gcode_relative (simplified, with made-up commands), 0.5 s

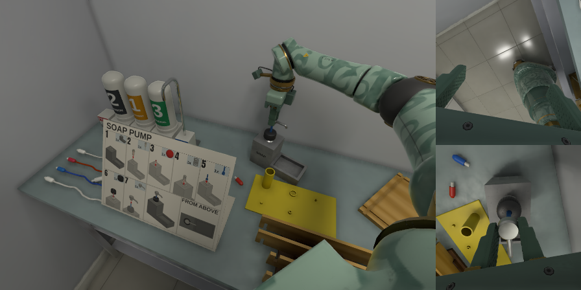R 498 -470 209, -1 -1 -100, 52 -85 0, 27. L 471 392 360, 0 0 -100, 0 -100 0, 110. Base. Camera 103 -39 655, 61 -34 -72, -49 -87 0

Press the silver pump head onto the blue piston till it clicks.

T1 G91 G1 X0.6 Y0.4 Z-6.7 A0.0 B0.0 C0.0 S15.9
